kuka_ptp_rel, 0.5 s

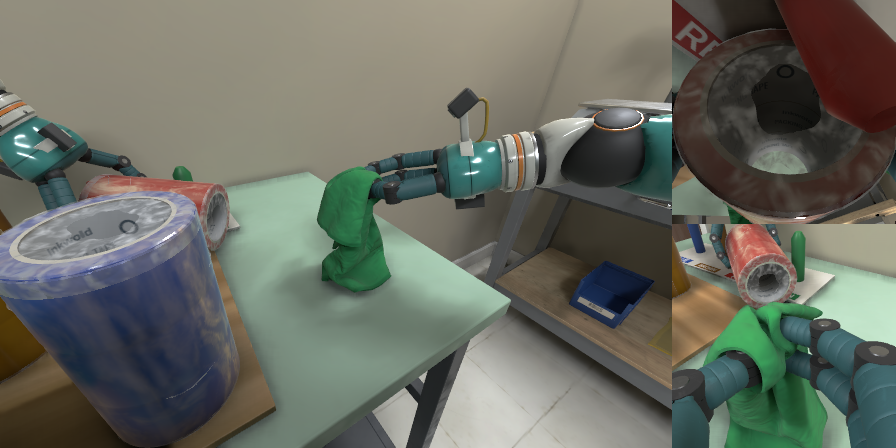R joints 44 50 -45 93 -57 30 -157, 528 -56 134, 34 90 -27, 94 -35 1, 0, tips 0 -10 144, 12 5 145, -12 5 145. L joints 71 63 -73 64 -62 58 -3, 590 313 72, 20 -45 -87, 96 -7 26, 98, tips 0 59 146, 12 -56 146, -12 -57 147. Torso joints 484. Base. Head -2 30. Camera 199 -3 265, 87 -3 -50, -3 -100 0

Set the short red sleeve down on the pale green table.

L: PTP_REL {A1 13.51, A2 -0.67, A3 -10.38, A4 13.20, A5 -19.44, A6 2.69, A7 24.52}
L: GRIP(83.7)
